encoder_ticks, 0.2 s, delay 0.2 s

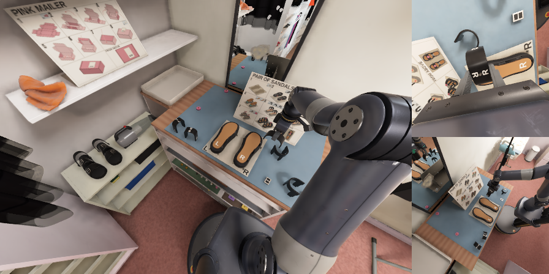R joints -17 37 76 0 67 -67, 534 147 170, 0 -1 -100, -100 10 0, 41. Torso joints 511. Base. Camera 1 196 707, 48 34 -81, 58 -82 0
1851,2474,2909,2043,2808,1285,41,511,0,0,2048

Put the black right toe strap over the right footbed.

1757,2562,2855,2045,2771,1332,31,511,0,0,2048
